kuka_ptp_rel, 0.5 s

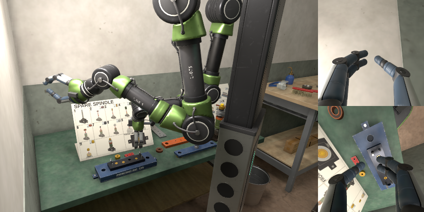R joints -53 -1 91 -38 -96 -81, 350 32 891, -1 3 -100, -67 74 3, 26, tips 0 -23 145, 12 21 146, -12 21 146. L joints 17 -21 139 0 -66 0, 510 356 1236, 95 29 5, 4 1 -100, 15, tips 0 16 145, 12 -15 146, -12 -16 146. Torso joints 790. Base. Camera -227 832 1489, 47 -81 -37, -86 -51 4

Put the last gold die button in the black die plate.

R: PTP_REL {A1 15.79, A2 -6.63, A3 13.44, A4 1.01, A5 -4.45, A6 -7.05}
R: GRIP(26.8)
L: PTP_REL {A1 0.08, A2 -0.01, A3 0.00, A4 0.08, A5 0.02, A6 -0.07}
L: GRIP(15.0)
